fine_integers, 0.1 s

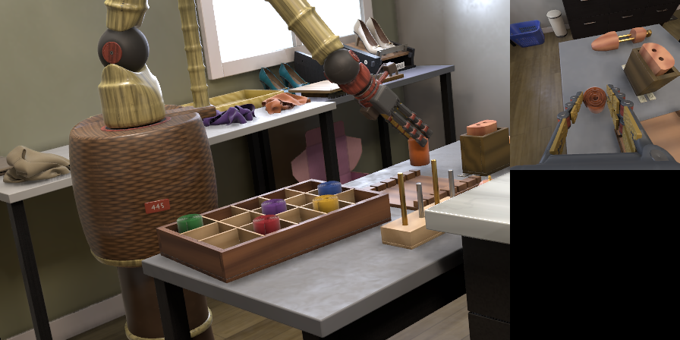R 309 649 92, -15 68 -72, 98 21 0, 50. Camera 2051 -202 498, -95 24 -23, 27 95 -14
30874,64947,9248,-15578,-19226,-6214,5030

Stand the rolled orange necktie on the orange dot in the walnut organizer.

31927,62529,11423,-15949,-18942,-6365,4672
